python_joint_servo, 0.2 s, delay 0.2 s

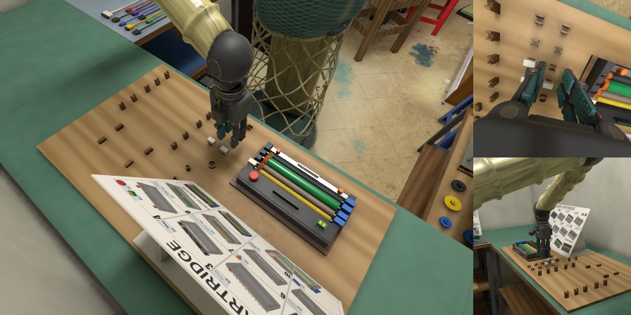R joints 111 15 58 105 -75 -60 -92, 657 86 71, -1 1 -100, 14 99 1, 32. Torso joints 619. Camera 986 290 585, -45 -26 -85, -51 86 1
arm.servo_j([1.932, 0.266, 1.017, 1.838, -1.306, -1.053, -1.600])
arm.gripper.move(0.032)
torso.move(0.619)

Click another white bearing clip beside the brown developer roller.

arm.servo_j([1.930, 0.265, 1.014, 1.831, -1.305, -1.054, -1.607])
